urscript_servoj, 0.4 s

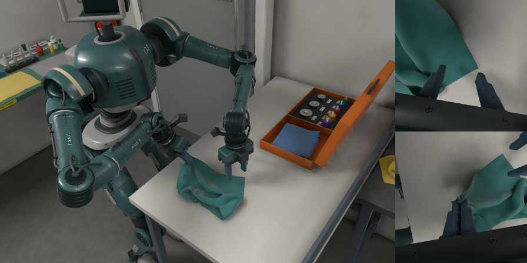R joints 73 38 -95 136 51 -70 12, 322 -29 91, 25 36 -90, 97 -4 26, 3. L joints 77 18 -92 84 79 -84 -132, 475 38 54, -1 1 -100, 33 94 0, 52. Torso joints 373. Base. Camera 912 -644 879, -51 59 -62, 80 60 -9
servoj([1.2765, 0.6607, -1.6614, 2.3657, 0.8846, -1.2259, 0.2024]) # right
rq_move(249) # right
servoj([1.3502, 0.3080, -1.6012, 1.4722, 1.3725, -1.4622, -2.3028]) # left
rq_move(133) # left
set_torso([0.373])
set_base([0.000, 0.000, 0.0000])

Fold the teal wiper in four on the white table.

rq_move(243) # right
servoj([1.3148, 0.2936, -1.6183, 1.4386, 1.3440, -1.4281, -2.3218]) # left
set_base([0.000, 0.000, -0.0001])
